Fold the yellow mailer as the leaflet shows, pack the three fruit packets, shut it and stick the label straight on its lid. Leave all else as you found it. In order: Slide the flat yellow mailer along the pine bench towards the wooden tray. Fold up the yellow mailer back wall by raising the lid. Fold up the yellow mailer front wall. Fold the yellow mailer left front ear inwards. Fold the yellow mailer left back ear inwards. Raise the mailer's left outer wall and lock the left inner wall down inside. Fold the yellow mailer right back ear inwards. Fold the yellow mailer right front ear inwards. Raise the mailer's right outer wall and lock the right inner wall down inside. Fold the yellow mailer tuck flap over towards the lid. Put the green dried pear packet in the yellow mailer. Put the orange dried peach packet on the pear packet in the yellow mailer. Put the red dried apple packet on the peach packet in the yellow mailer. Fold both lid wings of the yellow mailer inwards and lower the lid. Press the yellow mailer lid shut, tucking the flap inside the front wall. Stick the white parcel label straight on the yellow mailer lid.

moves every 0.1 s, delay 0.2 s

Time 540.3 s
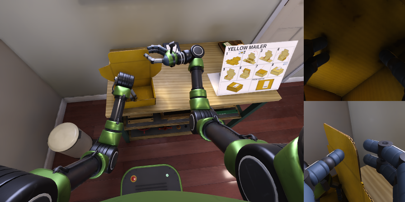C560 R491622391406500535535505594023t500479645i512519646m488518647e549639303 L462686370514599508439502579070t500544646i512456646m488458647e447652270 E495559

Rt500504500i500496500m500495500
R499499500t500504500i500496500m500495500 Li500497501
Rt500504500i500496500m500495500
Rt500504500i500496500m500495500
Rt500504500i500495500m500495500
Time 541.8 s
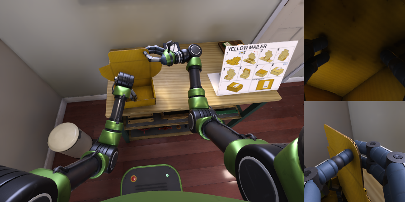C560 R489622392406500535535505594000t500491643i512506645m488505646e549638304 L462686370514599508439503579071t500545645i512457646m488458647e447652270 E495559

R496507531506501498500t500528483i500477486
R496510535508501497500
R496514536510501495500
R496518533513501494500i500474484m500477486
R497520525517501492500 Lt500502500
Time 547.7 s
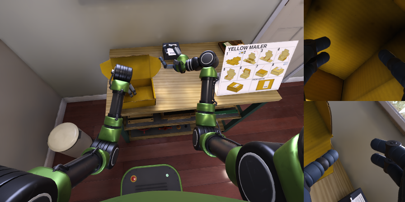C560 R516627396433500574543419539045t500469646i512530647m488531647e553651282 L462670370514599507439503579068t500543645i512458647m488458647e448649275 E495559

R532497495498535506500
R532500495499535506500 L500492499
R532504495499535506500
R533507495500535505500
R533510495500535505500
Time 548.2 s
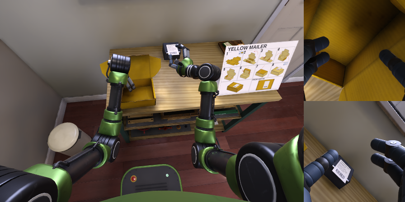C560 R530626395475499597562423515045t500469646i512530647m488531647e551655267 L462660370514599507439504579069t500544645i512458647m488458647e449647279 E495559

R535511494501535505500
R536512494503535504500
R537513494504535504500
R537514495505535504500
R539516496506535505500
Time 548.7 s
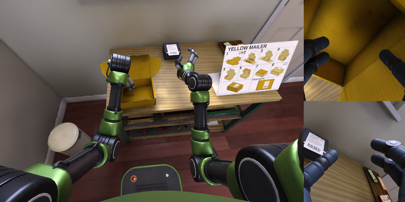C560 R547631393528498596566428479045t500469646i512530647m488531647e549657259 L462660370514599507439504579069t500544645i512458647m488458647e449647279 E495559

R541518497507535505500
R542520498508535505500
R544522499508534506500
R545523499508534506500
R547524498509534506500
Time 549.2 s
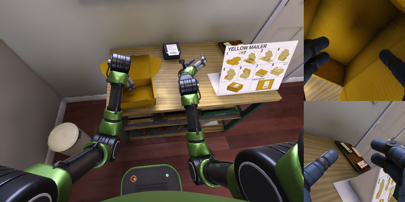C560 R562638392566494575554435447045t500469646i512530647m488531647e548657261 L462660370514599507439504579069t500544645i512458647m488458647e449647279 E495559

R546525497510534506500
R544524496511533505500
R540520495512530504500
R532515495511524502500
R523510495509517501500
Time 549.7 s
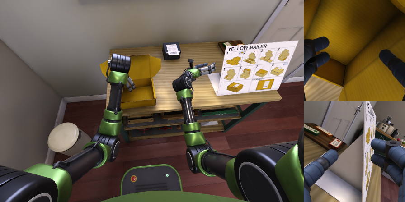C560 R581648391593493537528447420045t500469646i512530647m488531647e546654273 L462660370514599507439504579069t500544645i512458647m488458647e449647279 E495559

R513505496505510501500
hold
hold
hold
R500499499
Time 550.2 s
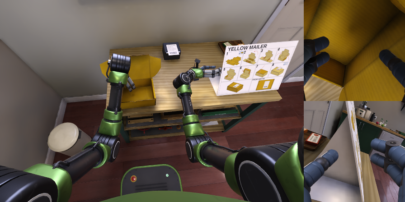C560 R589651389598492517512455412045t500469646i512530647m488531647e546652278 L462660370514599507439504579069t500544645i512458647m488458647e449647279 E495559

hold
hold
R500499499
R500499498
R500498498
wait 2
R500499499
hold
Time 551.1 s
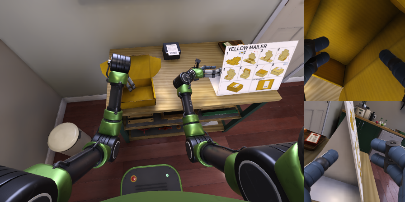C560 R589651389598493517512455412045t500469646i512530647m488531647e546652278 L462660370514599507439504579069t500544645i512458647m488458647e449647279 E495559

hold
R504499500t500505500i500495500m500494500
R509499500
R517499501t500505500i500495500m500494500
R523500502t500505500i500495500m500494500
R528500503t500505500i500495500m500494500
R529500504t500505500i500495500m500494500
R526499503t500505500i500495500m500494500
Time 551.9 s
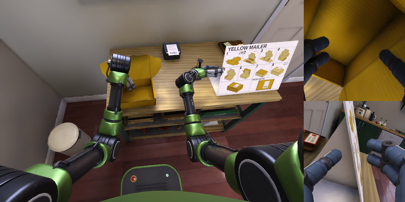C560 R595651390598492517512455412031t500475646i512524647m488523647e548652278 L462660370514599507439504579069t500544645i512458647m488458647e449647279 E495559

R520498502t500505500i500495500m500494500
R513498501t500505500i500495500m500494500
Rt500505500i500495500m500494500
Rt500505500i500495500m500494500
Rt500505500i500495500m500494500
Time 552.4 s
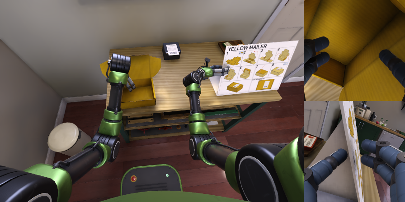C560 R604651391598493517512455412014t500484646i512516647m488513647e550652279 L462660370514599507439504579069t500544645i512458647m488458647e449647279 E495559

Rt500505500i500495500m500494500
Rt500506500i500495500m500494500
Rt500506500i500495500
Rt500500499i500495500m500498499
Rt500503498i500499499m500495498
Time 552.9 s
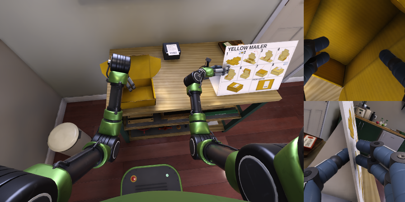C560 R604651391598493517512455412002t500490646i512510647m488507648e550652279 L462660370514599507439504579069t500544645i512458647m488458647e449647279 E495559

Rt500507496i500497498m500492496
Rt500511496i500495497m500490496
Rt500512496
Rt500511496i500495498m500490496
hold
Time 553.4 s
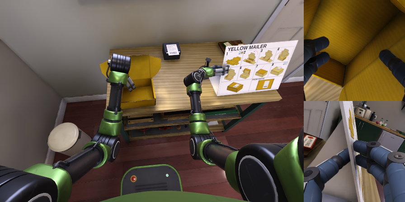C560 R604651391598493517512455412000t500491645i512506646m488507648e550652279 L462660370514599507439504579069t500544645i512458647m488458647e449647279 E495559

R499499498m500489495
R497499498
R493499497
R488499495
R484499494
R481499493
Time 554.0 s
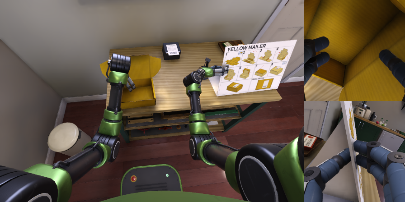C560 R602651390598493517512455412000t500491646i512506646m488507648e550652279 L462660370514599507439504579069t500544645i512458647m488458647e449647279 E495559

R480499493
R480499493
R483499494
R487499495
R492499496
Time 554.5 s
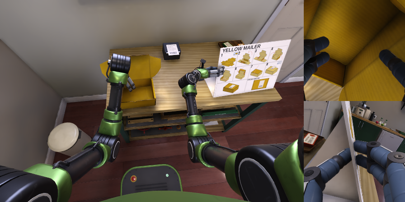C560 R595651388598493517512455412000t500491646i512506646m488507648e548653277 L462660370514599507439504579069t500544645i512458647m488458647e449647279 E495559

R495499497
hold
hold
hold
hold
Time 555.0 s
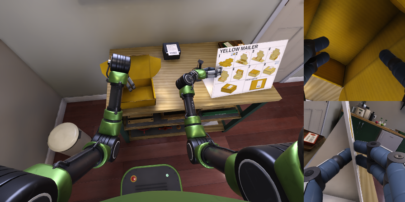C560 R593651387598493517512455412000t500491646i512506646m488507648e547653276 L462660370514599507439504579069t500544645i512458647m488458647e449647279 E495559

Rt500505498i500497499m500494498 L502497497501498497500t500491500i500508500m500508500
Rt500499500i500499500m500499500 L505493495501495493500t500496500i500502500m500503500
Rt500498500i500502500m500501500 L510488491502491486500t500485498i500511498m500511499
Rt500497500i500503500m500503500 L514483488502486480500t500495500i500505500m500505500
R499499499t500497500i500504500m500504500 L517478485503483475500t500495500i500505500m500505500
R497499499t500493500i500508500m500509499 L519475483502481472500t500496500i500503500m500503500
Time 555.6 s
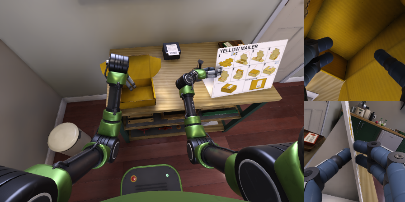C560 R593651387598493517512455412003t500489646i512508646m488509648e547653276 L465657368526596510433510574049t500532645i512466646m488466646e448648277 E495559

R490499498t500486500i500516501m500516499 L519475483500481471500t500484496i500512498m500512498
R482499497t500479500i500523501m500522499 L519475484498481470500t500497500i500503500m500503500
R473496496501500500500t500479499i500523500m500522499 L518478486496481469500t500505502i500499501m500499501
R466490498501500501500 L518481487494482469500t500509502i500496501
R461475503502500504500i500507500 L517485491491484469500t500505501
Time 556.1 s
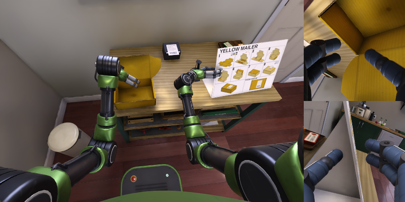C560 R588651387598493517512455412046t500468646i512531647m488531647e546653276 L473647362557579521426538555038t500527645i512472646m488472646e445650274 E495559

R459460509503500506500 L517489494489485469500m500499500
R459444514504499509500t500499500i500501500m500501500 L516493498487487469500
R461435518503499512500 L516497500485488469500
R468428521501499516500 L516498502483488470500
R478427524499500519500 L516497504482489470500
